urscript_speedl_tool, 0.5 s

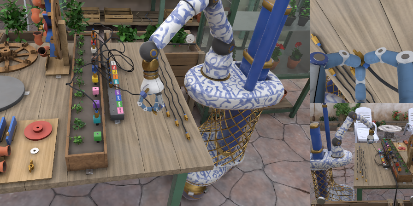R 60 718 835, 15 97 -21, -62 26 74, 10, tips 0 -10 129, 14 6 132, -13 6 132. Base. Camera 805, 6 63 77, 100 -9 0

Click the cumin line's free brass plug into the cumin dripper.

speedl(in_tool([-0.123, 0.085, -0.175, -0.50, -0.06, -0.88]), a=5)
rq_move(255)
set_thumb([0.000, 0.000, 0.000])
set_index([-0.002, 0.000, 0.000])
set_middle([0.002, 0.000, -0.002])
set_base([0.000, 0.000, 0.000])
